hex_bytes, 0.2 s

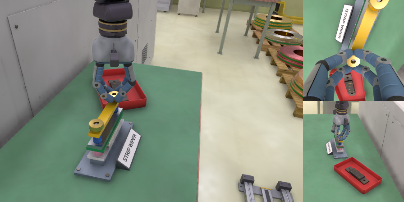R -74 307 504, -1 100 0, -98 -1 -19, 0, tips 19 -8 145, 18 8 145, -18 7 145, -18 -9 146. Base. Camera 433, 3 54 84, 100 -6 0

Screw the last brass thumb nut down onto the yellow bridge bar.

8007F68048127F5D2DFFF800800800800800800800800800800800800800800800
